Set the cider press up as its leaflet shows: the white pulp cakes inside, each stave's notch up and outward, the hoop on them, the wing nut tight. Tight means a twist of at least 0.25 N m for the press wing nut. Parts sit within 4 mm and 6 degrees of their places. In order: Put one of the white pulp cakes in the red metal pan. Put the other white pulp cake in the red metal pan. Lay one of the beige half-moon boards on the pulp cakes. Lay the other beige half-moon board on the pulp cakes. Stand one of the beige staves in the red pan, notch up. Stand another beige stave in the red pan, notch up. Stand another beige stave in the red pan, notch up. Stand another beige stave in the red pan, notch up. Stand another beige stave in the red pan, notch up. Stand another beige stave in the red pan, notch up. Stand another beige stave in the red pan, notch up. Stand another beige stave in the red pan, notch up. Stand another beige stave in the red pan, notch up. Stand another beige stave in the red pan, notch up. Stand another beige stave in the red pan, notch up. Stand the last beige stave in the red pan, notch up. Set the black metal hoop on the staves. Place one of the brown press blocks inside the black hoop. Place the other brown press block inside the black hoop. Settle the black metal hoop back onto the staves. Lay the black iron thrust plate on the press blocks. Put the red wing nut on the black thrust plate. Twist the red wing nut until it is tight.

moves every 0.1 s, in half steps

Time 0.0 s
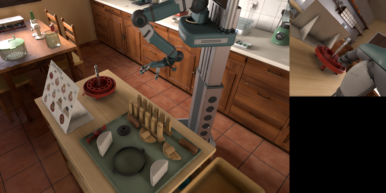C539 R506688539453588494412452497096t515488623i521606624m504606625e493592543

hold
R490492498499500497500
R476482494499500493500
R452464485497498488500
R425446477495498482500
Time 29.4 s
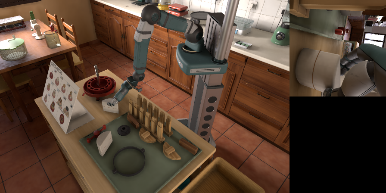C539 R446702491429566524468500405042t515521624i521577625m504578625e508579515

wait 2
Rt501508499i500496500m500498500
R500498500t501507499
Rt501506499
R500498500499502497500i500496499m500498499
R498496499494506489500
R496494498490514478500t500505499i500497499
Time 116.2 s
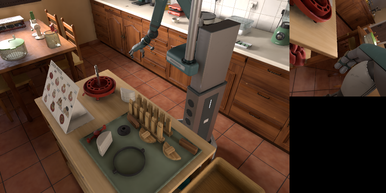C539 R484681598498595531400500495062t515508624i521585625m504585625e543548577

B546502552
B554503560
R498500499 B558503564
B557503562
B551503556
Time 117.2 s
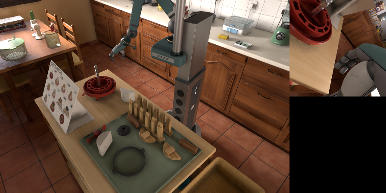C539 R447681592489595529407500464062t515508624i521585625m504585625e509548591

R500498500 B499500529
R498500500 B500500544
B500500555
R502500498 B500500564
B500500570
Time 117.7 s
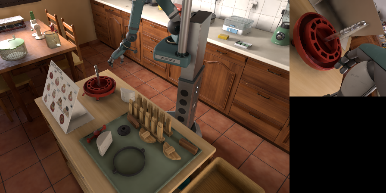C539 R447681568483595526416500446062t515508624i521585625m504585625e508548581

B500500572
B500500571
B500500567
B500500560
B500500550
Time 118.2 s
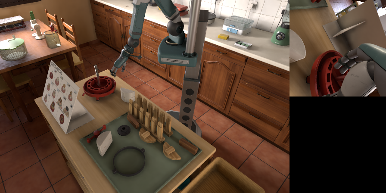C539 R454681539477595521432500427062t515508624i521585625m504585625e510548566

B500500538
B500500524
B500500510
R499500502
hold
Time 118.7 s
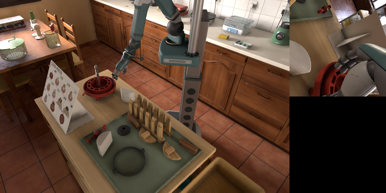C539 R456681532476595520436500423062t515508624i521585625m504585625e512548561

hold
hold
R508508489500496500500
R519516476500492500500
R534528457500484500500
R549538442500478500500
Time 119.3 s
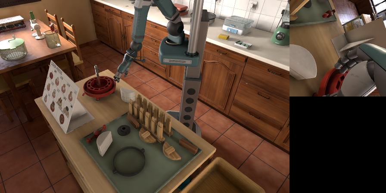C539 R460685527475595518441500419062t515508624i521585625m504585625e510550557

R556542437500476500500
R555540439500478500500
R546532452500482500500
R533522468500488500500
R518510483
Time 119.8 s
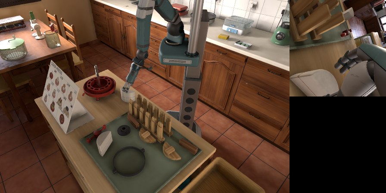C539 R472694514471595514457501410062t515508624i521585625m504585625e509556545

hold
hold
hold
hold
hold
R498516499
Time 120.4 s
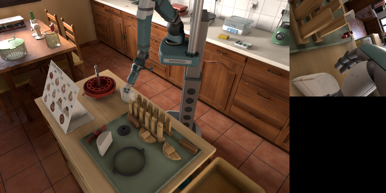C539 R473695513472595514457500410062t515508624i521585625m504585625e509557544

R496530500
R497538501
R498536499
R500522500
hold
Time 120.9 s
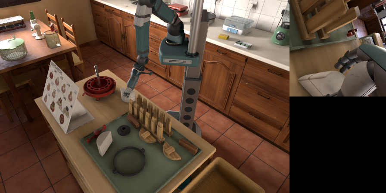C539 R472703513472595514457500410062t515508624i521585625m504585625e504564540

hold
Rt500505500i500495500m500495500
hold
Ri500495500m500495500
Rt500504500i500495500m500495500
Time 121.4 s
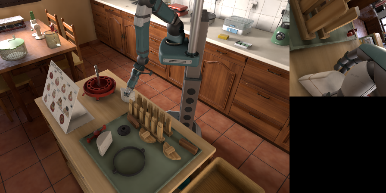C539 R472703513471595514457500410052t515513625i521580625m504580626e504564540

Rt500504500i500495500m500495500
Rt500504500i500495500m500495500
Rt500504500i500495500m500500499
Rt500504500i500495500m500501500
Rt500504500i500495500
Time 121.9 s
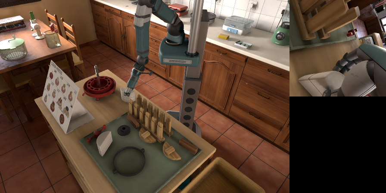C539 R472703513471595514457500410041t515519625i521572625m504578626e504564540

Rt500504500i500495500
Rt500505500i500501500
Rt500505499i500496499m500497499
Rt501515496i499489497m500494498
Rt502524493i499482495m500490497
Rt502526493i499481495
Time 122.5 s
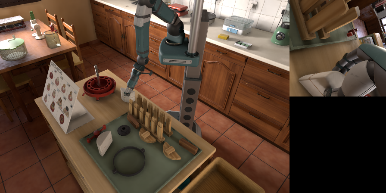C539 R472703513472595514457500410037t515522624i521571625m504577625e504564540

Rt502526493i499481495m501490498
hold
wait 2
R500480500
R500460500
R502452501
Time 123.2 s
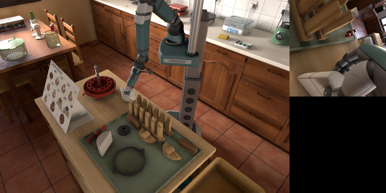C539 R472699513472595514457500410036t515522624i521570625m504576625e506560542

R501456503
R499472502
R499488502
hold
hold
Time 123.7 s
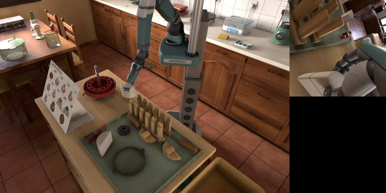C539 R473693513472595514457500410036t515522624i521570625m504576625e510555545

R500484509499508493500
R499466520498520483500
R497442535494540472500
R494428546493558462500
R485432551492574455500
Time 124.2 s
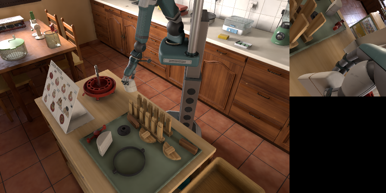C539 R473682519496599515434508425036t515522624i521570625m504576625e518546556

R472448549491586452500
R458470541494592452500
R446488537496596452500
R442498537499598454500
R445502541503598456500
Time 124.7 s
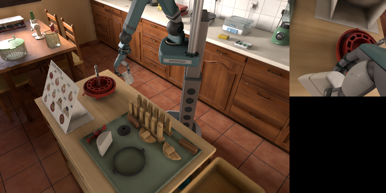C539 R465675528543590489410543497036t515522624i521570625m504576625e515545563

R448502543507598461500
R450502544511596463500
R451502542517596464500
R453502541520594466500
R459500539526592468500
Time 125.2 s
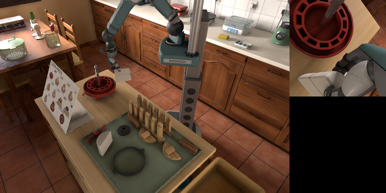C539 R451675539546576455462563568036t515522624i521570625m504576625e501554565

R460500538530590468500
R457500538536588469500
R449500536541586470500
R430498533548584469500t503526492m500491498
R416500530552578471500
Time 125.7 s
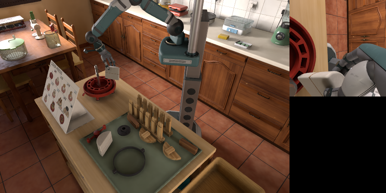C539 R437675549527583452545533583036t515522624i521570625m504576625e484570566

R418510527546564477500
R432520521536546483500
R462522512521524491500
R486520506507508495500
R496512503
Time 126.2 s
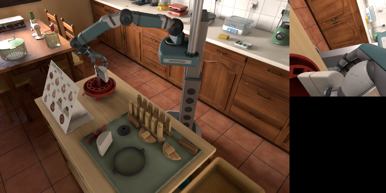C539 R422679554525591468576502565036t517522624i521570625m504575626e471597566

hold
R499498502499500502500
hold
R501498503
R499500502
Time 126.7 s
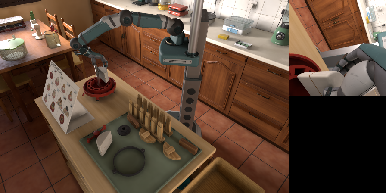C539 R422680554525591468576503565036t517522624i521570625m504575626e471598566

R495502497498498499500t500526492
R489504492496496498500
R485506490496494498500
R486506493496494500500
R492504498
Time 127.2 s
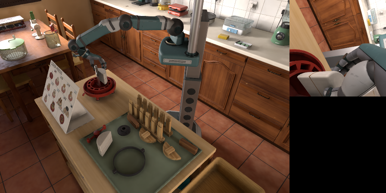C539 R419681551527590466573504568036t516522624i521570625m504576626e470604565

R497500501
hold
hold
hold
R501502503
R501506503
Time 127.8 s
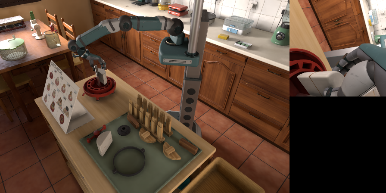C539 R419682551527590466573504568036t516522624i521570625m504576626e470605565

R500508500
R500508500
R500508500
R499508502
R499508502
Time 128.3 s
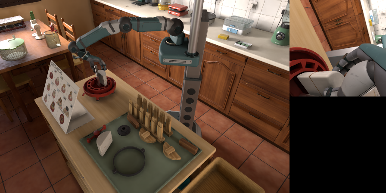C539 R419685551527590466573504568036t516522624i521570625m504576626e469608565

R501508503
R502510501
R502510501
R500508500
R499508502
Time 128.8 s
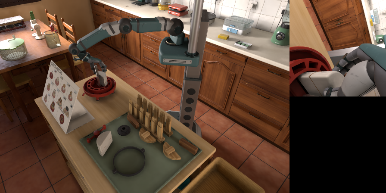C539 R419688551527590466573504568036t516522624i521570625m504576626e469609565

R499510502
R502508501
R502508501t499526492i500482495
R500506500
R499504502
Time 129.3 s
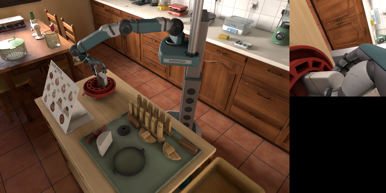C539 R419690551527590466573504568036t515523624i522570625m504576626e469611565

hold
hold
hold
R500498500
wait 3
R500500500t500516496i499489497m500494498
Rt500503500i500498500m500499500
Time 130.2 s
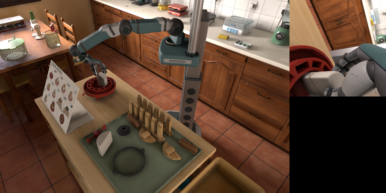C539 R419690551527590466573504568036t515522624i522570625m504576626e469612564

Rt500498500i500502500m500502500
R499500502t500497500i500504500m500504500
Rt500495500i500507500m500506500
Rt500495500m500503500
Rt500497500i499503500m500498500
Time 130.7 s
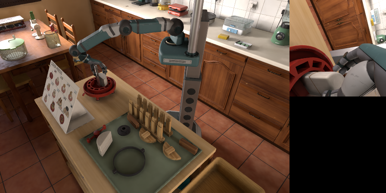C539 R419690551527590466573504569048t515516625i522577625m504581626e469612565

Ri499501500
R499498502t500501500
R497490505
R495480509500502500500
R491470513
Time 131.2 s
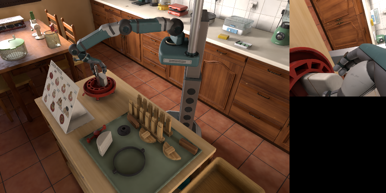C539 R418688552526590466573504568047t515516625i521577625m504578626e469611565

R490464515501504498500
R492470511
R494480506
R498490504500500500500
hold
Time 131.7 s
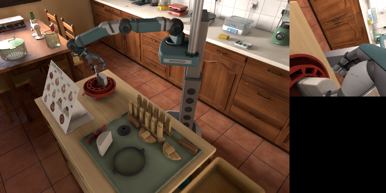C539 R416682554526590466575504566047t515516625i521577625m504578626e469610567

hold
hold
R494500520498502504500t500492500i500508500m500507500
R488500548494504508500
R484500586488508514500
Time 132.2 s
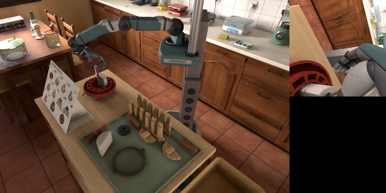C539 R414682561522590462576509565059t515510625i521584626m504584626e468607570

R481500617487510520500
R484498634487512525500
R488498643490512528500
R496498645491512529500
R504500642494510528500
